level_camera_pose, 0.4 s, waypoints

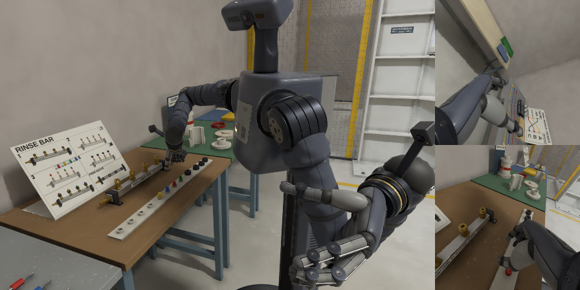R -228 479 1128, -38 92 12, 30 0 95, 23, tips 14 20 125, 15 73 125, 6 44 74, -10 40 65, -21 39 59. L 93 213 303, -100 -5 5, 6 -33 94, 96, tips 15 12 123, 21 -106 124, 4 -106 125, -13 -107 122, -28 -104 102. Base. Camera 575, -1 33 94, 100 3 0
R443620532462592512530500595023t500500500i500500500m500500500r500500500l500500500 L523553326400495505506467594096t500500500i500500500m500500500r500500500l500500500 B500500500

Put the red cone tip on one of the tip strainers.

R449628522463592513535500594023m500500499r500500501
